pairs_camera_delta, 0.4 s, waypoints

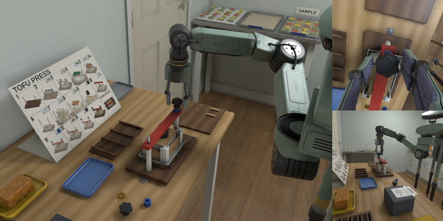R 40 -34 1217, -1 84 54, 97 14 -20, 50. Base. Camera 802, 1 -84 -54

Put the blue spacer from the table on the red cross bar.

position x=+0 y=-22 z=-19 rotation rx=+0.0 ry=-0.7 rz=-0.5 | base forward=+0 left=+0 turn_left=+0.0
